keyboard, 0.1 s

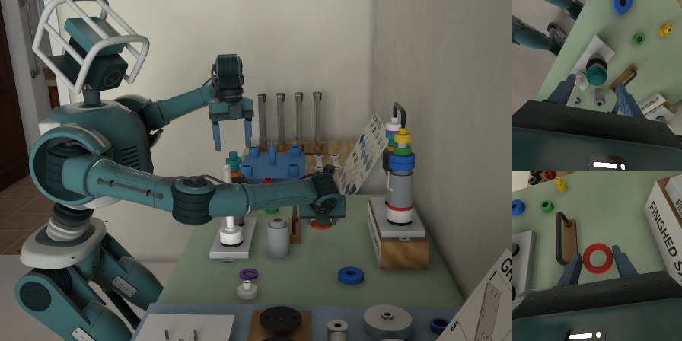R 146 533 1269, 6 67 74, 100 0 -8, 55. L -77 345 1369, 0 100 -1, 95 0 33, 74. Base. Camera 596, -1 29 96, 100 5 0

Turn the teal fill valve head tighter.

R> a16 r23 s3 q1 x1 L> d2 r5 w3 k1 q8
